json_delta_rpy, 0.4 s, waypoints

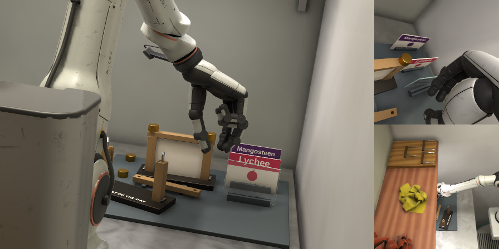R 632 -168 154, -14 -15 -98, 60 -80 3, 25, tips 22 42 177, 34 89 178, 9 88 178, -14 57 94, -30 56 85. Base. Camera -702 -247 563, 96 11 -27, 14 -98 12

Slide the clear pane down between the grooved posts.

{"arm": {"position": {"x": 23.3, "y": -38.0, "z": -4.7}, "rotation": {"roll": 2.8, "pitch": -4.4, "yaw": 20.1}, "grip": 0.15, "thumb": {"thumb_x": -0.1, "thumb_y": 3.2, "thumb_z": -0.2}, "index": {"index_x": 0.0, "index_y": -2.9, "index_z": -1.0}, "middle": {"middle_x": 0.0, "middle_y": -1.7, "middle_z": -0.5}, "ring": {"ring_x": 1.0, "ring_y": 0.0, "ring_z": 0.0}, "little": {"little_x": 0.4, "little_y": 0.0, "little_z": 0.2}}, "base": {"forward": 0.1, "left": -0.1, "turn_left": 0.0}}
